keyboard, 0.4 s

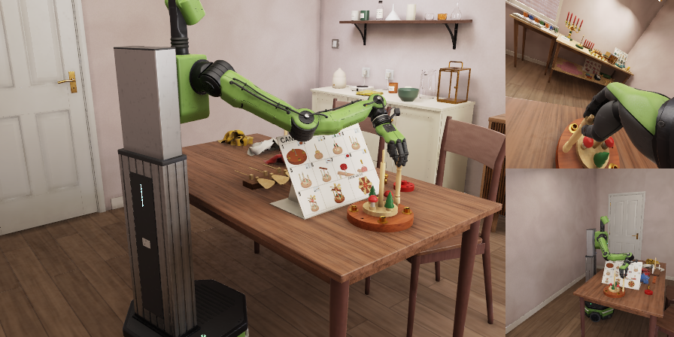R 491 486 1604, 15 98 -12, 18 -15 -97, 12, tips 15 33 124, 23 61 125, 7 59 125, -11 43 55. Base. Camera 672, -1 30 95, 100 2 0

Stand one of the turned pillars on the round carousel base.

> a1 f9 w1 x12
